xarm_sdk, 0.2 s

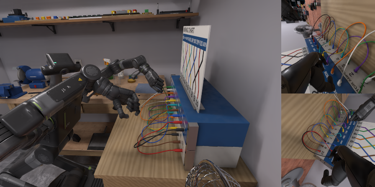R 534 -227 204, 57 -60 -56, 53 79 -31, 26, tips 16 19 106, 16 75 108, 6 44 74, -10 40 66, -21 39 60. L 666 138 170, 79 14 -59, -2 98 21, 25, tips 17 -19 107, 16 -75 108, 7 -44 73, -10 -41 64, -22 -40 58. Base. Camera 612 -694 513, -9 91 -41, 100 8 -4
right.set_servo_cartesian([533.8, -226.7, 203.6, -151.0, 50.4, 169.4])
right.set_gripper_position(227)
right.move_thumb(16.2, 18.7, 106.4)
right.move_index(16.3, 75.1, 107.7)
right.move_middle(6.2, 43.6, 74.3)
right.move_ring(-10.0, 40.2, 66.3)
right.move_little(-21.5, 38.9, 59.9)
left.set_servo_cartesian([666.2, 138.4, 170.5, 160.3, 51.0, 165.6])
left.set_gripper_position(223)
left.move_thumb(16.6, -19.1, 106.8)
left.move_index(16.2, -75.0, 107.8)
left.move_middle(6.6, -43.7, 73.1)
left.move_ring(-9.7, -41.1, 63.9)
left.move_little(-21.7, -39.6, 57.6)
base.move(0.0, 0.0, 0.0)

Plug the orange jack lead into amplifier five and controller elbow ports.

right.set_servo_cartesian([517.9, -247.6, 218.8, -151.0, 50.3, 171.9])
right.set_gripper_position(229)
right.move_thumb(16.8, 18.5, 106.4)
right.move_index(16.4, 75.1, 107.7)
right.move_middle(6.1, 43.7, 74.4)
right.move_ring(-10.2, 40.4, 65.5)
right.move_little(-21.3, 38.8, 59.8)
left.set_servo_cartesian([620.2, 158.7, 190.2, 150.3, 49.7, 163.3])
left.set_gripper_position(228)
left.move_thumb(16.6, -18.7, 107.0)
left.move_index(16.0, -75.0, 107.7)
left.move_middle(6.6, -43.3, 74.5)
left.move_ring(-9.7, -41.2, 65.0)
left.move_little(-21.3, -39.3, 58.5)
